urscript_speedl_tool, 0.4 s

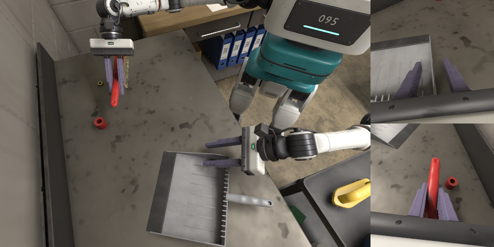R -232 545 416, 2 66 -75, -99 -8 -9, 22. L 80 600 210, -78 61 12, 16 0 99, 50. Camera 636, 0 88 47, 100 -1 0

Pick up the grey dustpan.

speedl(in_tool([-0.013, 0.176, 0.011, -0.19, -0.03, 0.07]), a=5) # right
rq_move(255) # right
speedl(in_tool([0.032, -0.002, -0.059, 0.00, 0.00, 0.00]), a=5) # left
rq_move(155) # left
